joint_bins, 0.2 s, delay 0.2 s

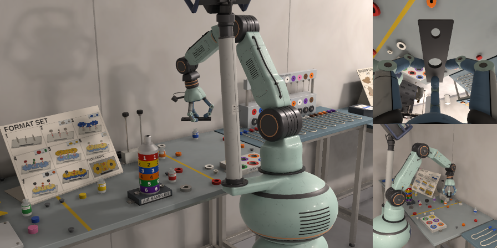R joints -20 19 97 -13 65 81, 438 113 1024, -8 -20 -98, 58 -80 12, 41, tips 0 -30 133, 25 16 133, -21 13 131. Torso joints 269. Base. Camera -1315 816 1539, 90 -33 -27, -35 -94 -2

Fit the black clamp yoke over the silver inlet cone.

112 112 136 128 138 135 46 128 128 128 128 128 128 128 128 128 128 128 128 128
